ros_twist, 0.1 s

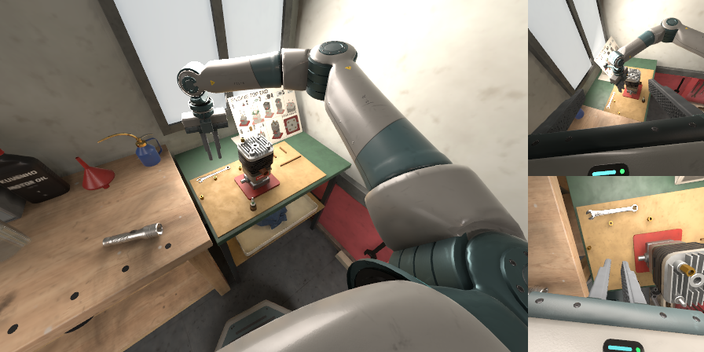R 660 -75 218, -1 0 -100, -12 -99 0, 21. L 487 204 650, 47 -71 -52, -84 -55 -1, 128. Base. Head -24 47. Camera 128 -32 643, 62 -28 -73, -41 -91 0

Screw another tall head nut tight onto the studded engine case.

right_twist: {linear: {x: -0.007, y: 0.103, z: -0.146}, angular: {x: -0.01, y: -0.04, z: 1.44}}
right_gripper: {position: 0.020}
left_twist: {linear: {x: 0.000, y: 0.000, z: 0.000}, angular: {x: 0.00, y: 0.00, z: 0.00}}
left_gripper: {position: 0.128}
cmd_vel: {linear: {x: 0.000, y: 0.000}, angular: {z: 0.00}}
head: {pan: 0.00, tilt: 0.00}
